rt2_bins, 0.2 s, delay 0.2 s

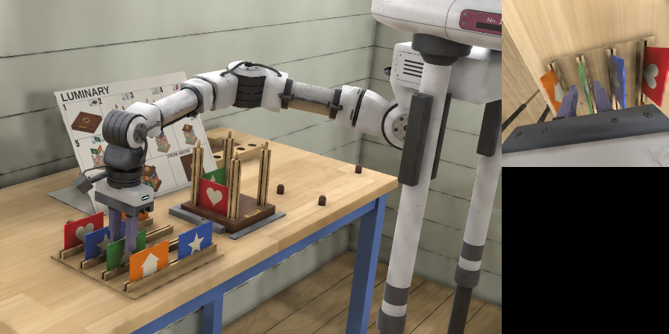R 484 560 911, 0 1 -100, 99 12 0, 30. Base. Camera -516 1288 1509, 64 -69 -33, -71 -70 7

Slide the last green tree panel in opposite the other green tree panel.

0 128 128 128 128 128 128 255 128 128 128
